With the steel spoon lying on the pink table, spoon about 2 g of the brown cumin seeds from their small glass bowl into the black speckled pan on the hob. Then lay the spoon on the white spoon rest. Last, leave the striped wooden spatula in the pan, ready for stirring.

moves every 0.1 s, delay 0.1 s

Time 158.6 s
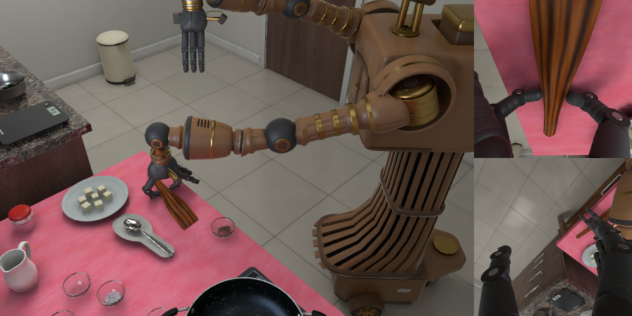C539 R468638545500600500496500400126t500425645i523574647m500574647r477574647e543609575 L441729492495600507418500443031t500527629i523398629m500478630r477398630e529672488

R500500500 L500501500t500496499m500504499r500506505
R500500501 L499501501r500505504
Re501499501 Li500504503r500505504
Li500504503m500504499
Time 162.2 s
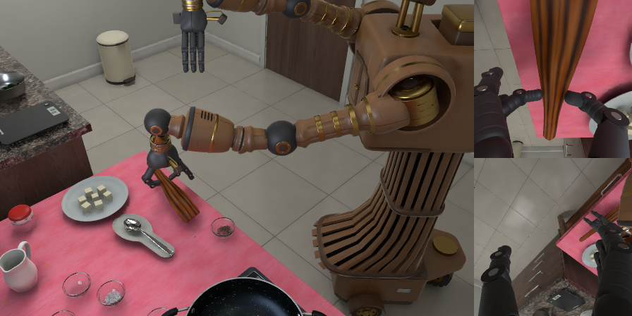C539 R468639545500600500496500400126t500425645i523574647m500574647r477574647e543609575 L442717491495600507418500443029t500525629i523420645m500478631r477422645e530673487

hold
hold
hold
hold
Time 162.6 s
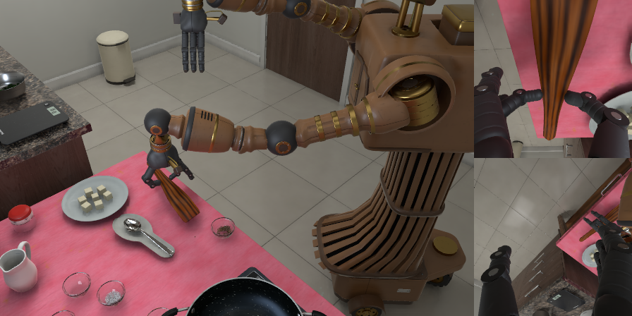C539 R468638545500600500496500400126t500425645i523574647m500574647r477574647e543609575 L442717491495600507418500443029t500525629i523420645m500478631r477422645e530673487

hold
hold
hold
hold
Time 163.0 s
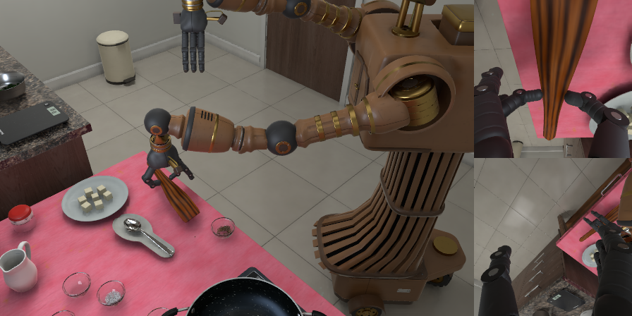C539 R468638545500600500496500400126t500425645i523574647m500574647r477574647e543609575 L442717491495600507418500443029t500525629i523420645m500478631r477422645e530673487

hold
hold
hold
hold
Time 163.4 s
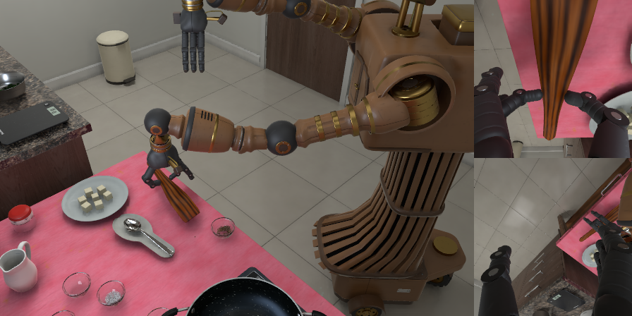C539 R468638545500600500496500400126t500425645i523574647m500574647r477574647e543609575 L442717491495600507418500443029t500525629i523420645m500478631r477422645e530673487

hold
hold
hold
hold
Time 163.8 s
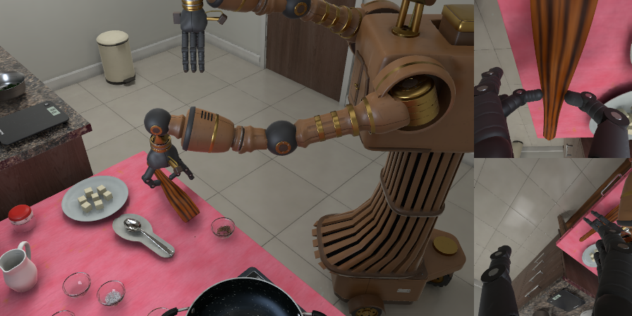C539 R468638545500600500496500400126t500425645i523574647m500574647r477574647e543609575 L442717491495600507418500443029t500525629i523420645m500478631r477422645e530673487

hold
hold
R502499501
hold
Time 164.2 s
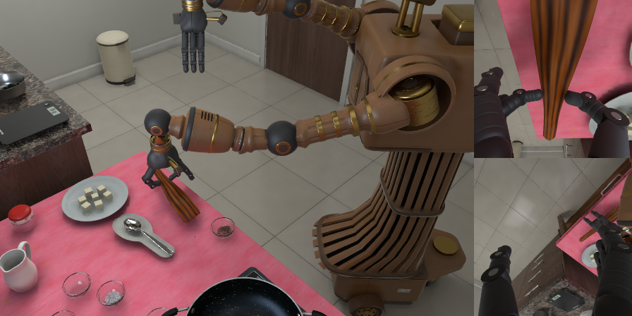C539 R468639545500600500496500400126t500425645i523574647m500574647r477574647e543609575 L442717491495600507418500442029t500525629i523420645m500478631r477422645e530673487

hold
hold
hold
hold
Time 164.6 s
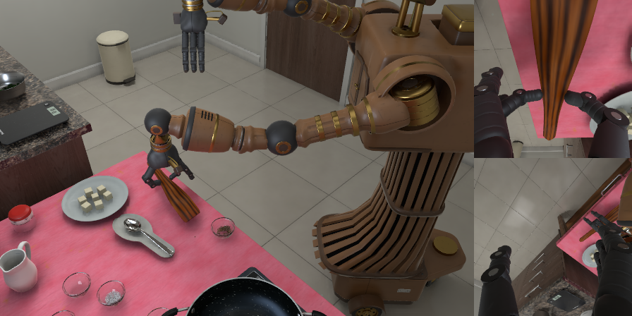C539 R468639545500600500496500400126t500425645i523574647m500574647r477574647e544608575 L442717491495600507418500443029t500525629i523420645m500478631r477422645e530673487

hold
hold
hold
hold
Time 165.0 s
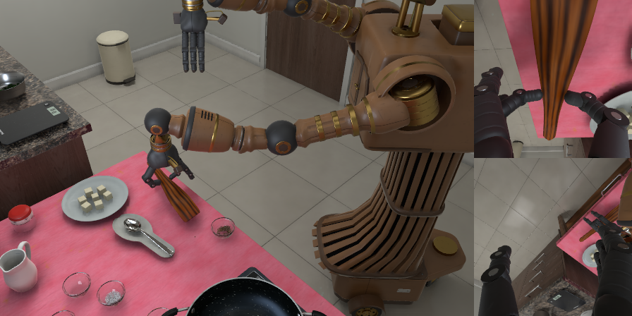C539 R468639546500600500496500400126t500425645i523574647m500574647r477574647e544608575 L442717491495600507418500443029t500525629i523420645m500478631r477422645e530673487

hold
hold
hold
hold
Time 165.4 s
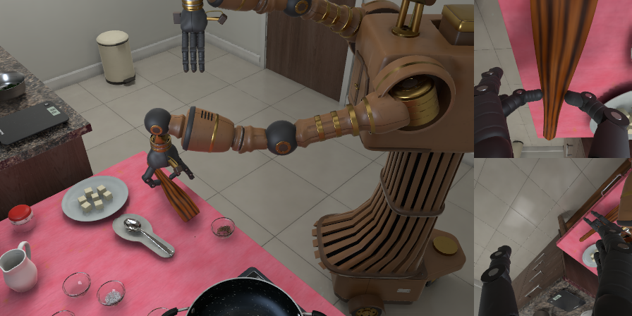C539 R468639546500600500496500400126t500425645i523574647m500574647r477574647e544608575 L442717491495600507418500443029t500525629i523420645m500478631r477422645e530673487

hold
hold
hold
hold
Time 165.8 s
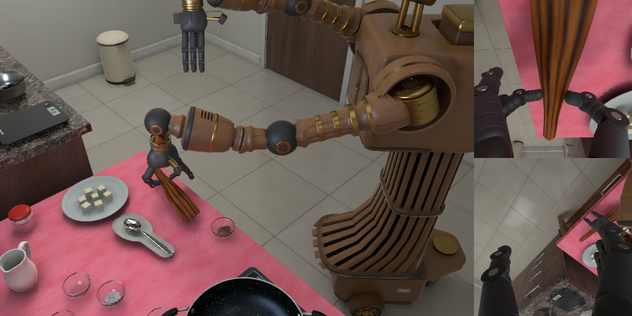C539 R468639546500600500496500400126t500425645i523574647m500574647r477574647e544608575 L442717491495600507418500443029t500525629i523420645m500478631r477422645e530673487

hold
hold
hold
hold
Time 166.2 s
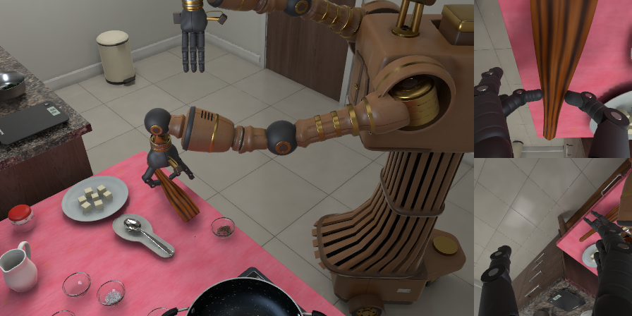C539 R468639546500600500496500400126t500425645i523574647m500574647r477574647e544608575 L442717491495600507418500443029t500525629i523420645m500478631r477422645e530673487

hold
hold
R501499500
hold
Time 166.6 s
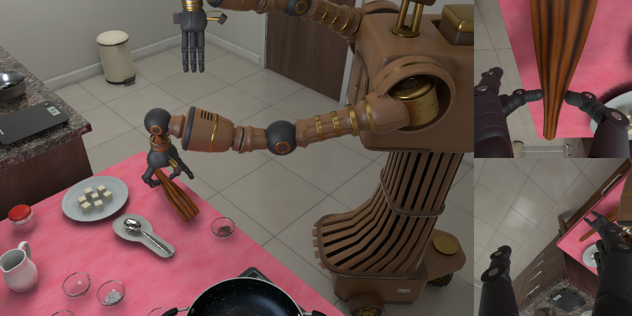C539 R468639546500600500496500400126t500425645i523574647m500574647r477574647e544608575 L442717492495600507418500443029t500525629i523420645m500478631r477422645e530673487

R500499500 L500499500
R500500499 L500500499
Re499504500
L501499499
